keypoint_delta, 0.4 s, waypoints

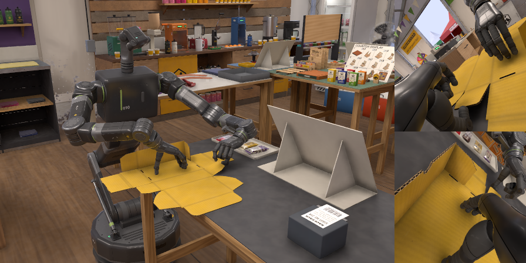R -124 627 1369, 4 100 0, 85 -3 53, 96, tips 15 -11 122, 21 104 125, 4 104 125, -13 105 122, -28 103 103. L 79 614 1374, -36 83 -44, 52 56 64, 26, tips 17 -19 106, 16 -77 107, 6 -44 75, -10 -40 66, -22 -39 60. Base. Camera 643, -1 32 95, 100 2 0

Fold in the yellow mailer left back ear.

R501518501501497505483504496t497506501i500501500m501496502l500501499 L479475487496496497502500503t502499499i500500501m500500499r500500500l500500499 B500500500
